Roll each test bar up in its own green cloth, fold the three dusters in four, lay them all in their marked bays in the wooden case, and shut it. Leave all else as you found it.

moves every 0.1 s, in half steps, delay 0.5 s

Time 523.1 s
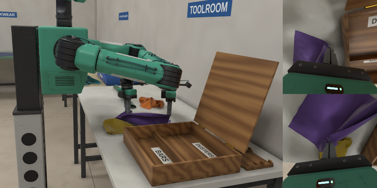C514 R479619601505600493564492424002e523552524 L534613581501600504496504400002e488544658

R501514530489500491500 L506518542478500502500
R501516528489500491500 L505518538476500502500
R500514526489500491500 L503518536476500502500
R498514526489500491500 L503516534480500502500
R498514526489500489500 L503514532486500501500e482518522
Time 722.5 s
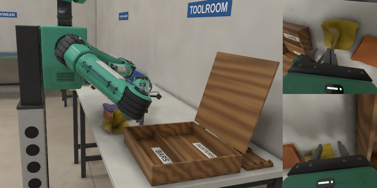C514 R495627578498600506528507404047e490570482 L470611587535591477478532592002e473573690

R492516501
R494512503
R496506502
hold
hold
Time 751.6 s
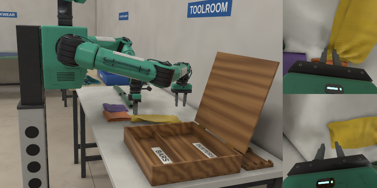C514 R554615629500600500401500489035e517554544 L490635642502600493521493402018e464536725

hold
L498500498500504500500
hold
hold
L498502500
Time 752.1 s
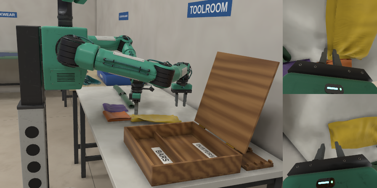C514 R554615629500600500401500489035e518554544 L491634643499600493495493400018e464534724

L498506500
hold
hold
hold
hold
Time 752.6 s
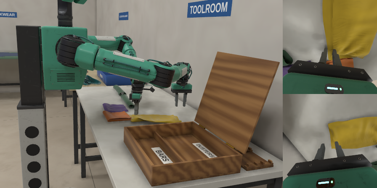C514 R554615629500600500401500489035e518554544 L492635643499600493490493401018e465534724

L498500498
hold
L498500500
hold
hold
hold
L498500498
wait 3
L498498500512500497500
L498496500524500496500
L500496498528500498500
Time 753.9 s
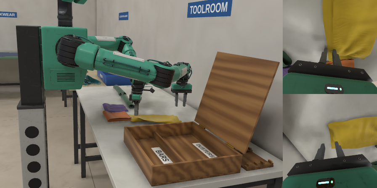C514 R554615629500600500401500489035e518554544 L492636643499600493490493401018e465535723

L500496498524500498497
L498498498514500499497
L496500498504500500500
L498500498494500501500
L498502498488500501500
L498502500484500501500
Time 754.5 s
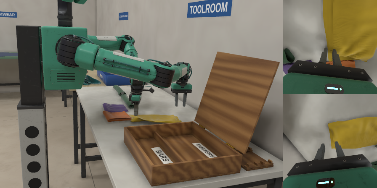C514 R554615629500600500401500489035e518554544 L492636643501600506490506401018e469533717

L498502500484500501500
L498500500488500501500
hold
hold
hold
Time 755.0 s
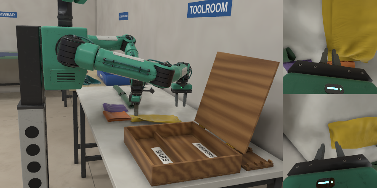C514 R554615629500600500401500489035e518554544 L492636643501600508490508401015e470533715

hold
hold
L498502500
hold
hold
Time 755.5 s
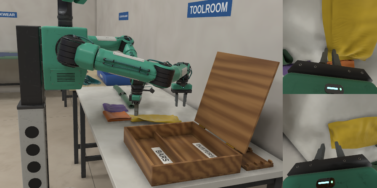C514 R554615629500600500401500489035e518554544 L492636643500600500490499401015e467534720

L498502498494500501500
L498502498486500501500
hold
L496502500496500500497
hold
L498502498500500500493
hold
L498502500500500500509
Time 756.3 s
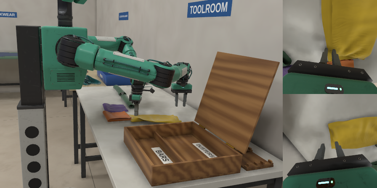C514 R554615629500600500401500489035e518554544 L492636643499600494490494401015e466535722

hold
hold
hold
L498502498500500500497
hold
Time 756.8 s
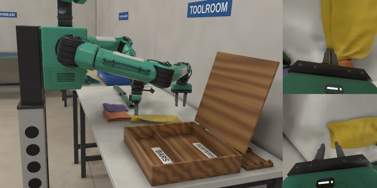C514 R554615629500600500401500489035e518554544 L491636642499600493489493401004e465536723

L498502496500500500497
hold
L497502494502500500504
Le507496491
L497502494500500500497
